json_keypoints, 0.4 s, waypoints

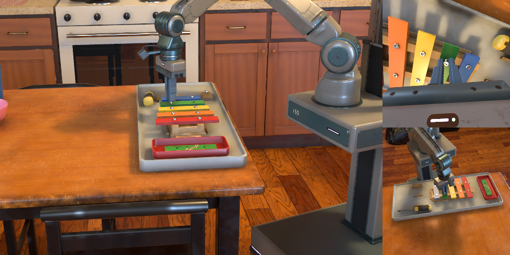R 601 -124 88, 0 0 -100, 8 -100 0, 10. Camera 1243 1421 630, -39 -85 -36, -91 42 -1
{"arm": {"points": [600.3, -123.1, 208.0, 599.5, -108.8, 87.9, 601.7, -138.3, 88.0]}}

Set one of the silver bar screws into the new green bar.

{"arm": {"points": [600.0, -123.3, 201.0, 599.5, -113.7, 80.9, 601.1, -133.6, 81.0]}}
